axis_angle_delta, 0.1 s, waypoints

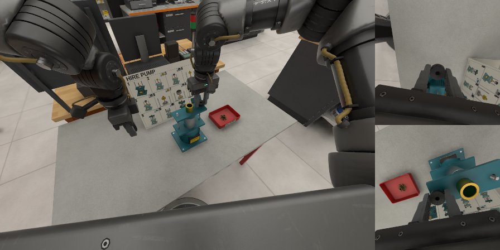R 525 -112 231, 0 0 -100, -30 95 0, 30. L 395 152 257, 0 1 -100, 97 26 0, 30. Base. Head -6 53. Camera 125 -8 605, 60 -7 -79, -11 -99 0

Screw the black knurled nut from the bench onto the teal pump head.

right position: 0.0 0.1 0.0; rotation: 0.01 0.31 0.95 0.2; gripper: 4.4
left position: 0.0 0.1 -0.1; rotation: 0.07 -0.42 0.91 0.6; gripper: 1.9
base: 0.0 0.0 0.0
head: -0.9 -0.3
